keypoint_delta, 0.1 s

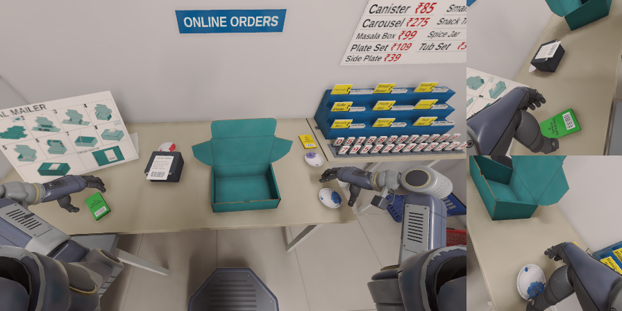R 372 551 294, -1 100 1, -56 -1 83, 96, tips 15 -11 123, 21 105 125, 4 105 125, -13 106 121, -28 103 103. L -501 550 262, -7 100 7, -56 2 -83, 75, tips 14 -2 124, 21 -92 125, 4 -91 125, -13 -92 122, -28 -94 108. Base. Head 0 50. Camera 1471, 0 77 64, 100 0 0

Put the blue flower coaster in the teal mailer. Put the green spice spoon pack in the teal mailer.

R500500500t500500500i500500500m500500500r500500500l500500500 L492501499502499503495500497t500500500i500500500m500500500r500500500l500500500 B500500500
